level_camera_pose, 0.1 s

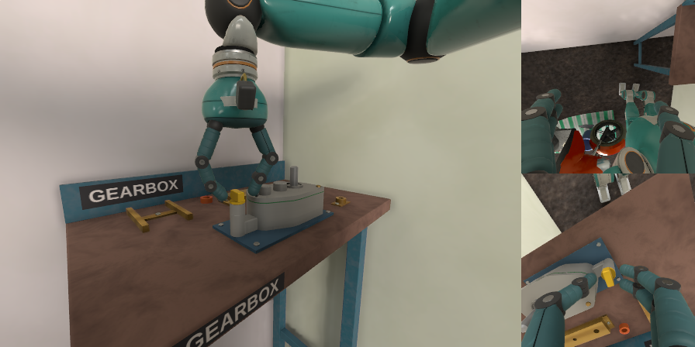R -34 71 298, 0 100 0, -95 0 -31, 31, tips 0 -25 146, 12 24 146, -12 24 147. L -425 -194 -54, 0 100 0, 82 0 57, 126, tips 0 75 145, 12 -74 147, -12 -74 147. Base. Head -34 10. Camera 150, 0 17 99, 100 0 0
R492518325500600500405500469031t500500500i500500500m500500500 L394451237500600500582500557126t500500500i500500500m500500500 B500500500 E500500

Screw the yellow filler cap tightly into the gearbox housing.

R492517325500600500429500430032t500499500 L394451236
